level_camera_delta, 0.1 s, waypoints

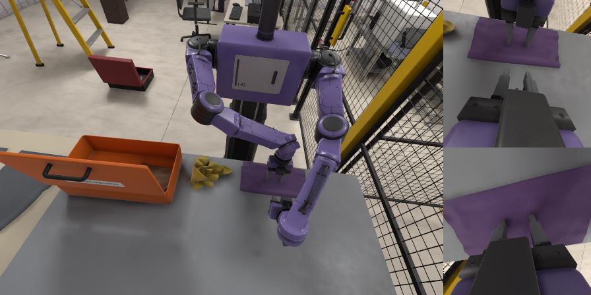R 273 791 458, -2 99 -14, -99 0 15, 49. L 253 726 323, 13 70 70, 98 0 -18, 32. Base. Camera 1657, 4 78 62, 100 -4 0

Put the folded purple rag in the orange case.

R500504500499499500490 L500500500 B499500500
